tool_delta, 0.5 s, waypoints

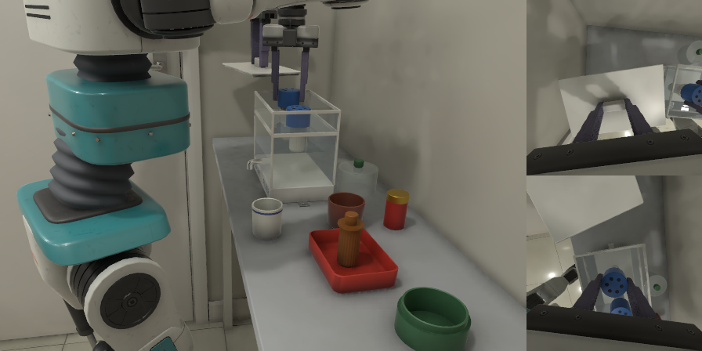R 67 206 1067, 0 100 0, 99 0 -14, 54. L -8 149 1287, 0 100 0, 41 0 -91, 49. Base. Camera 420, 1 37 93, 100 -2 0

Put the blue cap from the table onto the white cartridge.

R500501512500500500490 L500500499500500500490
